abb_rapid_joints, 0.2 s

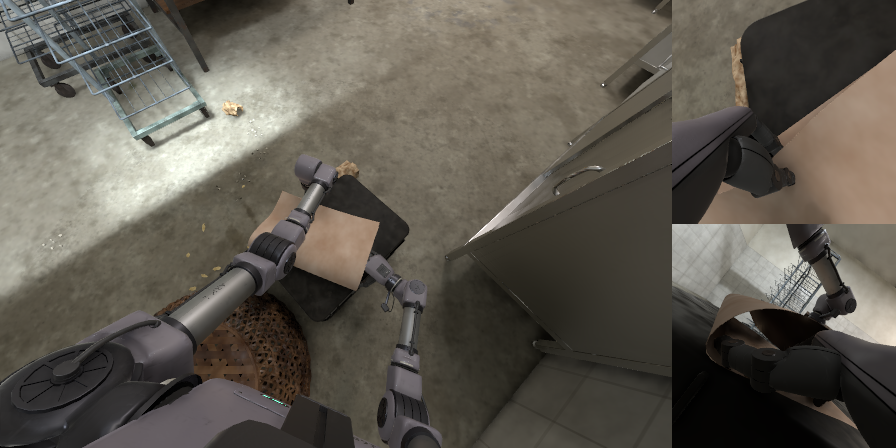R joints -3 -5 80 75 -64 -96, 407 -3 268, 25 58 -78, 31 71 63, 32, tips 98 36 86, 24 83 125, 5 83 126, -14 78 121, -31 62 110. L joints 38 -4 43 -3 -83 1, 538 234 305, -63 2 -78, -78 2 63, 0, tips 13 -41 125, 21 -55 127, 5 -51 127, -11 -48 123, -28 -49 110. Torso joints 30. Base. Head 20 69. Camera 214 19 1118, 34 13 -93, 34 -94 0
T_ROB_R: MoveAbsJ [-2.5,-5.1,80.2,74.9,-63.8,-96.5], vmax, fine, tool0;
T_ROB_R: g_MoveTo 32.4;
T_ROB_R: Set_thumb [98.4,35.8,85.5];
T_ROB_R: Set_index [23.8,83.0,125.5];
T_ROB_R: Set_middle [5.0,83.3,125.6];
T_ROB_R: Set_ring [-13.6,78.0,121.4];
T_ROB_R: Set_little [-31.2,61.8,109.6];
T_ROB_L: MoveAbsJ [38.1,-3.7,42.5,-2.9,-82.8,1.4], vmax, fine, tool0;
T_ROB_L: g_MoveTo 0.0;
T_ROB_L: Set_thumb [13.3,-40.9,124.6];
T_ROB_L: Set_index [21.1,-54.8,126.9];
T_ROB_L: Set_middle [5.0,-51.2,127.0];
T_ROB_L: Set_ring [-10.8,-48.3,122.6];
T_ROB_L: Set_little [-28.4,-48.8,109.6];
Set_torso [30.3];
Set_base [0.0,0.0,0.0];
Set_head [20.1,68.7];

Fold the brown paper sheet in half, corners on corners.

T_ROB_R: MoveAbsJ [-3.2,-5.2,80.6,74.3,-64.1,-97.0], vmax, fine, tool0;
T_ROB_R: g_MoveTo 35.9;
T_ROB_R: Set_thumb [98.7,29.9,87.0];
T_ROB_R: Set_index [24.0,80.6,125.5];
T_ROB_R: Set_middle [5.0,81.2,125.3];
T_ROB_R: Set_ring [-13.9,77.4,121.6];
T_ROB_R: Set_little [-31.0,61.4,109.7];
T_ROB_L: MoveAbsJ [40.5,-3.6,37.0,-3.1,-79.2,1.5], vmax, fine, tool0;
T_ROB_L: Set_thumb [19.4,-76.1,106.4];
T_ROB_L: Set_index [18.8,-31.9,116.8];
T_ROB_L: Set_middle [5.0,-38.4,119.6];
T_ROB_L: Set_ring [-11.2,-46.4,121.8];
T_ROB_L: Set_little [-28.3,-48.0,109.3];
Set_base [0.1,0.0,0.0];
